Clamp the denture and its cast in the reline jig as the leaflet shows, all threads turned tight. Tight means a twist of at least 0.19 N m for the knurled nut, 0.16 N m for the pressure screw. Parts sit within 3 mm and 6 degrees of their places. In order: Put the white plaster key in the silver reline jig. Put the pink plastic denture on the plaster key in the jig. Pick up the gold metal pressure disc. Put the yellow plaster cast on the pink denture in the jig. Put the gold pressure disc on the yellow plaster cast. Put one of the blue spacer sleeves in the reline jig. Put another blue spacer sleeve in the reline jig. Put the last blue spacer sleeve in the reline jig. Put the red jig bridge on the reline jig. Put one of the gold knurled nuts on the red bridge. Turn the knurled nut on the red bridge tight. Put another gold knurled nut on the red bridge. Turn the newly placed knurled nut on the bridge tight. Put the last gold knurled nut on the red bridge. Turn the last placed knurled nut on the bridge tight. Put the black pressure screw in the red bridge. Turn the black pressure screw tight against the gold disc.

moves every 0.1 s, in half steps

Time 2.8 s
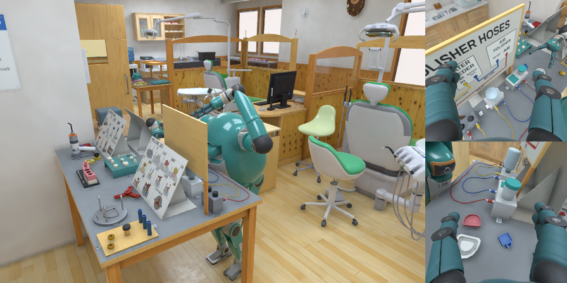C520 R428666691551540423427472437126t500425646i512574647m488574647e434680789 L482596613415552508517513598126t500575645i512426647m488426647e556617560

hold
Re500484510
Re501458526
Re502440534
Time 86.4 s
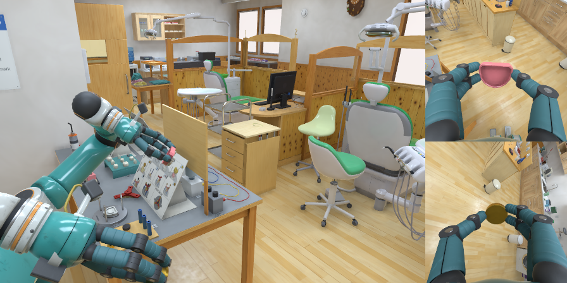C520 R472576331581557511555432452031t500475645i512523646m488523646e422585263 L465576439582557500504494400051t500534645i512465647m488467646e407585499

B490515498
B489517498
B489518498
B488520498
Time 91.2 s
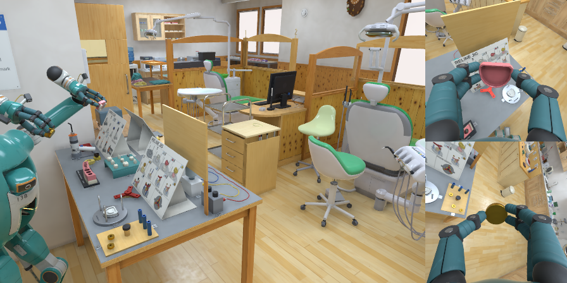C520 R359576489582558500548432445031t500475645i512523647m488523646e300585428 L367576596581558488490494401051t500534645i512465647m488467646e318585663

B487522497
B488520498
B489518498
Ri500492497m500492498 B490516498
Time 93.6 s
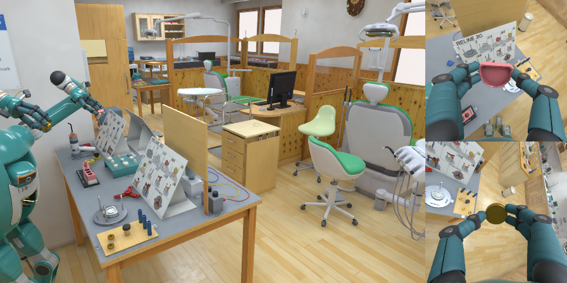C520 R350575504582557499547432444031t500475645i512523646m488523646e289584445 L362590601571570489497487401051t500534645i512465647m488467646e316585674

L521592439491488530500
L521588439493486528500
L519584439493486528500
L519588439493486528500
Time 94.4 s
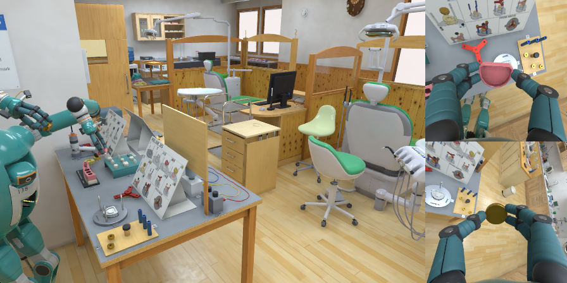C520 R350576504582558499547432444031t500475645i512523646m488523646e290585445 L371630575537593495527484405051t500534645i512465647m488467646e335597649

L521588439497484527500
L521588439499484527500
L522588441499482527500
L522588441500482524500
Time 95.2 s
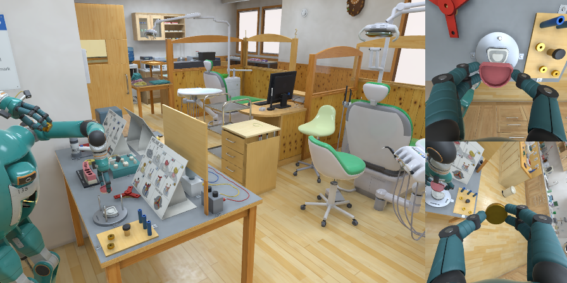C520 R350576504582558499547432444031t500475645i512523646m488523646e290585445 L379665551502600500552499415051t500534645i512465647m488467646e342615618

L505524483501496506500
L502510491500498502500
L501504496
L502502500
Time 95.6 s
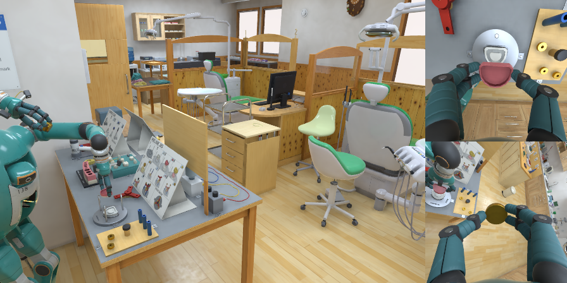C520 R350576504582557499547432444031t500475645i512523646m488523646e290585445 L379667550500600500553500416051t500534645i512465647m488467646e341617614

L502502500500500500500
hold
hold
hold
L500514502
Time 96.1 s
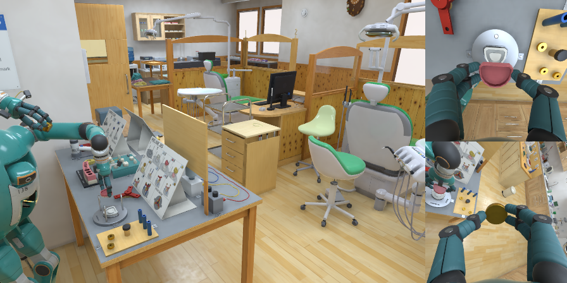C520 R350576504582557499547432444031t500475645i512523646m488523646e290585445 L379667550500600500554500416051t500534645i512465647m488467646e341617613

L503532504
L503552504500498502500
L503564504
L502568502
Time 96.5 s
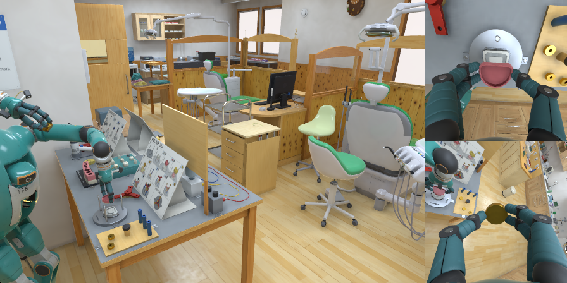C520 R350576504582558499547432444031t500475645i512523646m488523646e290585445 L380677550499600500554501416051t500534645i512465647m488467646e342622614

L500560502
L500542500498500498500
L500524500
L500512502500500500500
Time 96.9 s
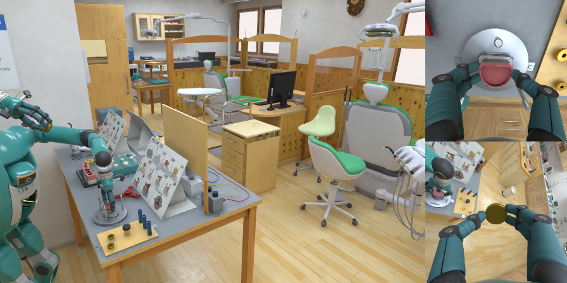C520 R350576504582557499547432444031t500475645i512523646m488523646e290585445 L380687551500600500554500416051t500534645i512465647m488467646e341627615

hold
L500502498
hold
L500500500
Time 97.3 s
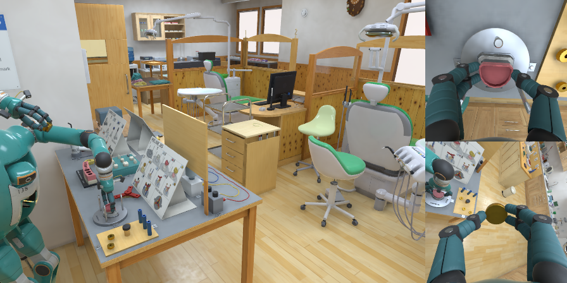C520 R350576504582557499547432444031t500475645i512523646m488523646e289585445 L380688550500600500554500416051t500534645i512465647m488467646e341628614

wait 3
L500502502
L500504502
L500506502
L500506500
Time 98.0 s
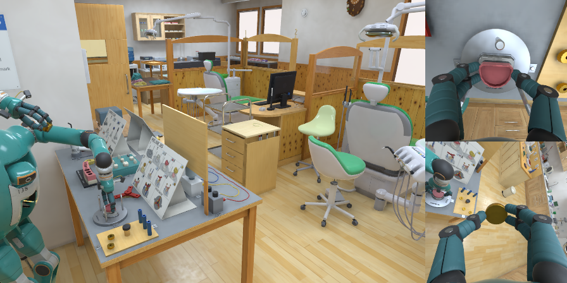C520 R350576504582557499547432444031t500475645i512523646m488523646e290585445 L380689551500600500554500416051t500534645i512465647m488467646e341628615

L500508500
L500508500
L500510500
hold
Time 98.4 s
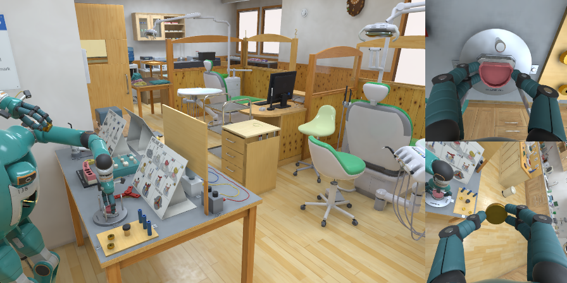C520 R350576504582557499547432444031t500475645i512523646m488523646e289585445 L380690551500600500554500416051t500534645i512465647m488467646e341629614

L500504500
L500500500
hold
hold
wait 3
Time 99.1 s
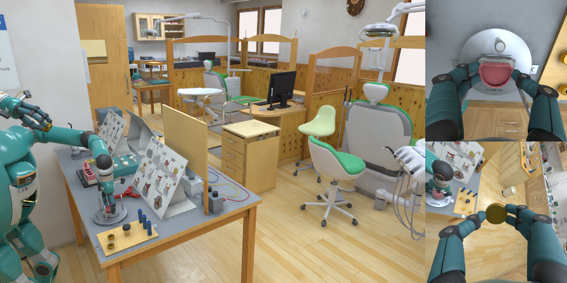C520 R350576504582558499547432444031t500475645i512523646m488523646e290585445 L380690551500600500554500416051t500534645i512465647m488467646e341629614

Lt500494499i500506499m500504500
Lt500501500i500501500m500501500
Lt500501500i500498500m500498500
Lt500502500i500497500m500497500
Lt500503500i500496500m500496500
Lt500507500i500493500m500493500
Li500496500
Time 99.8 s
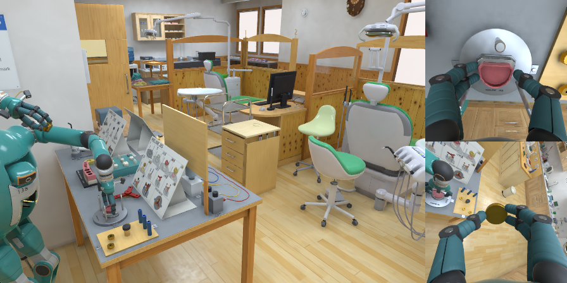C520 R350576504582557499547432444031t500475645i512523646m488523646e290585445 L380690551500600500554500416063t500540645i512459647m488461647e341629614

Lt500504500
hold
hold
L500488500
L500468500
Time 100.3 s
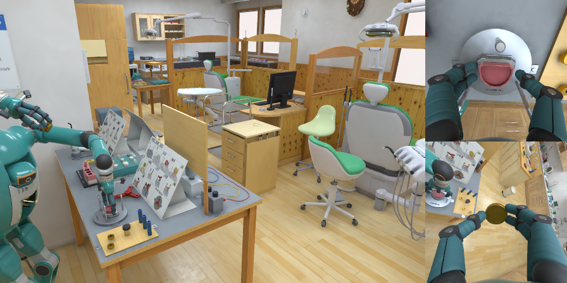C520 R350576504582557499547432444031t500475645i512523646m488523646e290585445 L380690551500600500554500416067t500543645i512458647m488458647e341629614

L500438500
L500414500
L498398502
L497394507
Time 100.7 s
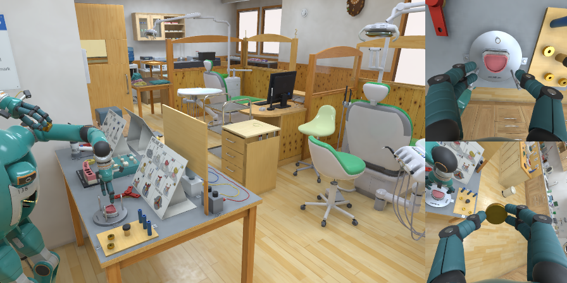C520 R350576504582557499547432444031t500475645i512523646m488523646e289585445 L380672551500600500554500416067t500543645i512458647m488458647e342619615

L489400518500504500500
L479408539500512500500
L469432563500516502500
L458462581500520502500e497472594
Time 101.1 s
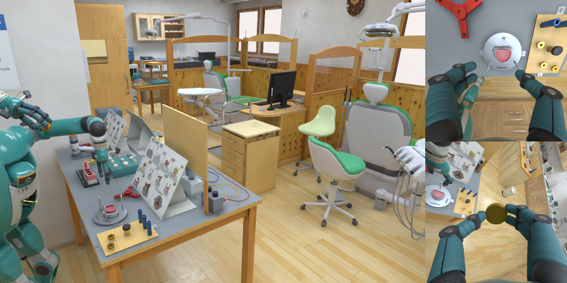C520 R350576504582557499547432444031t500475645i512523646m488523646e289585445 L376653559500600499548499412067t500543645i512458647m488458647e342610624

L450492593502524502500e491484607
L448508595500526502500e483500609
L448518593500526502500
L448522593500524502500
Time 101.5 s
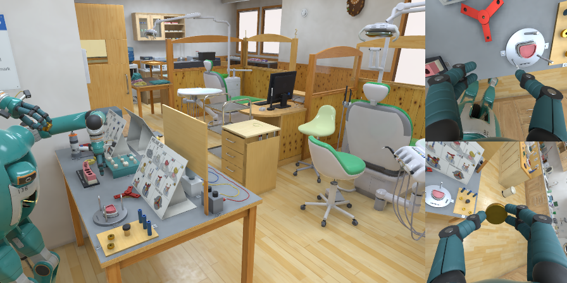C520 R350576504582557499547432444031t500475645i512523646m488523646e289585445 L365653579501600500531499405067t500543645i512458647m488458647e338608647

L448524593500524502500
L450520595500526502500
L450520595500526502500
L450520593500524502500
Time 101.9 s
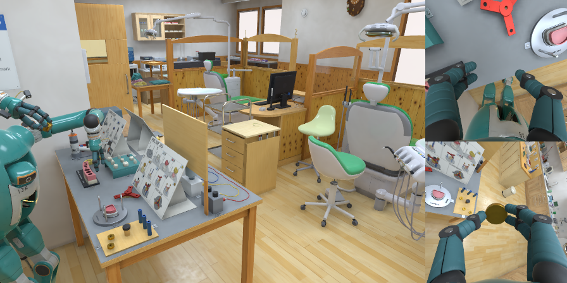C520 R350576504582557499547432444031t500475645i512523646m488523646e289585445 L354657599501600499512499401067t500543645i512458647m488458647e329611669

L450520593500524502500
L450520593502524502500
L450520593502526502500
L448520593500526502500
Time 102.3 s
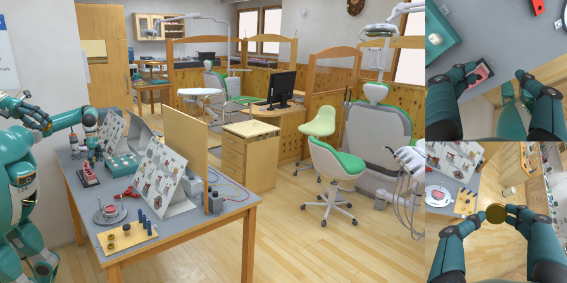C520 R350576504582557499547432444031t500475645i512523646m488523646e289585445 L343662619500600500494500400067t500543645i512458647m488458647e312610687

L448520593500524502500
L450518593500524500500
L450518593500524500500
L450518593500524502500
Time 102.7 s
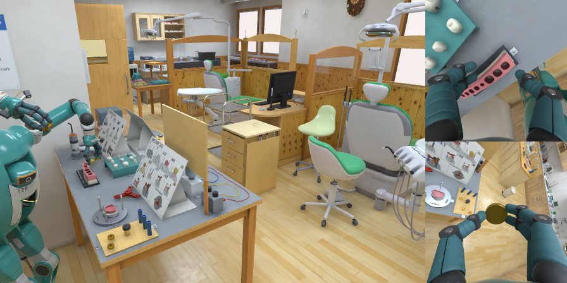C520 R350576504582557499547432444031t500475645i512523646m488523646e289585445 L332666640501600500476500403067t500543645i512458647m488458647e287602700

L450520593500526502500
L450520593500526500500
L450518591500526500500
L450518593500524500500e404448475
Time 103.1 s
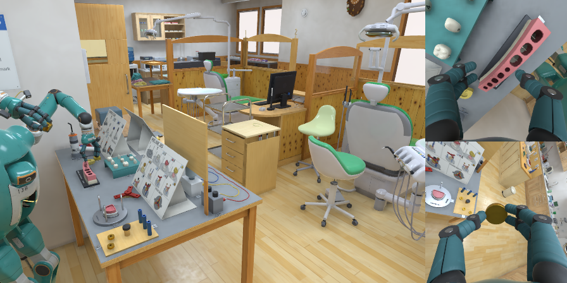C520 R350576504582557499547432444031t500475645i512523646m488523646e289585445 L321670660500600500457500409067t500543645i512458647m488458647e262588699

L450520593500524500500
L450520593500526500500
L450518593500526500500
L450518593500526500500
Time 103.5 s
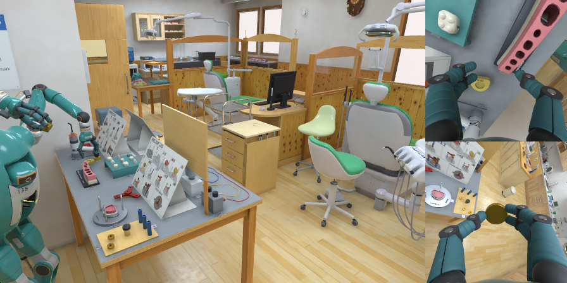C520 R350576504582557499547432444031t500475645i512523646m488523646e289585445 L311674677500600499443500417067t500543645i512458647m488458647e245580693

L455518586502524500500
L462516572502520502500
L469512554500516502500e479504496
L481508538500510500500
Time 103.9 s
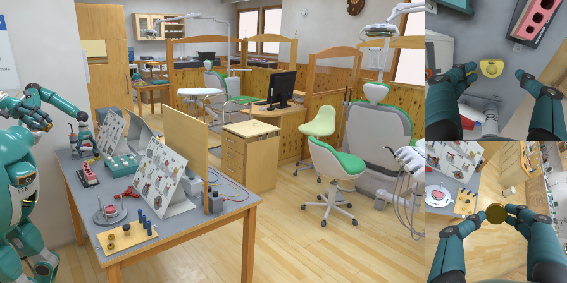C520 R350576504582557499547432444031t500475645i512523646m488523646e289585445 L301678695500600500431500428067t500543645i512458647m488458647e239578690

L489504520502506500500
L495500507
hold
L500500500
hold
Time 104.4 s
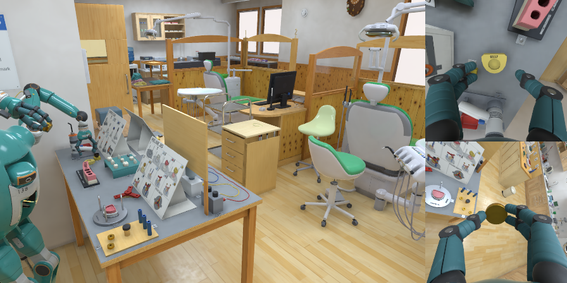C520 R350576504582557499547432444031t500475645i512523646m488523646e290585445 L299678699500600500428500430067t500543645i512458647m488458647e238578690

L500508502500498500500t500505500i500495500m500495500
L501518504500496500500
L503534506498494500500
L503550506498492500500
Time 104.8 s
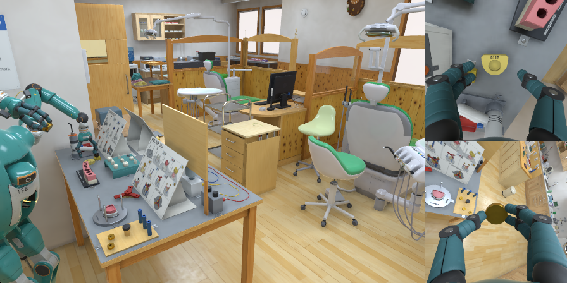C520 R350576504582557499547432444031t500475645i512523646m488523646e290585445 L299682699500600500430499429076t500547645i512454647m488454647e240579691

L501558504500494500500t500501500
L498554502m500499500
L500542500
L500530500
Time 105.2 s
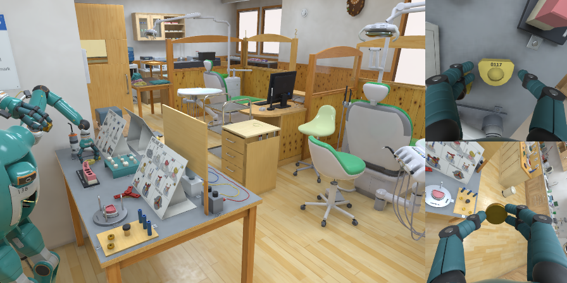C520 R350576504582558499547432444031t500475645i512523646m488523646e290585445 L300694700499600499432499427077t500548645i512454647m488453647e247582695

L500518500
hold
hold
hold
Lt500492500i500508500m500508500
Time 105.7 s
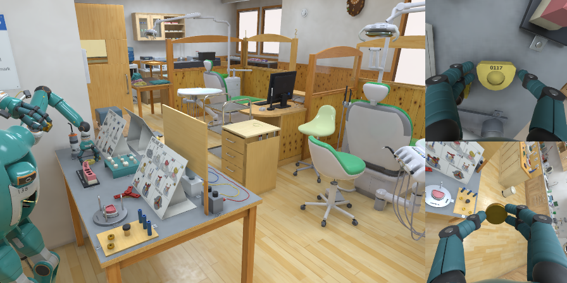C520 R350576504582557499547432444031t500475645i512523646m488523646e290585445 L300696700500600500432500427077t500548646i512454647m488453647e249583696

Lt500488500i500512500m500512500
Li500512500m500512500
Lt500489500i500512500m500512500
Lt500499500i500501500m500500499
Lt500493499i500505499m500502500
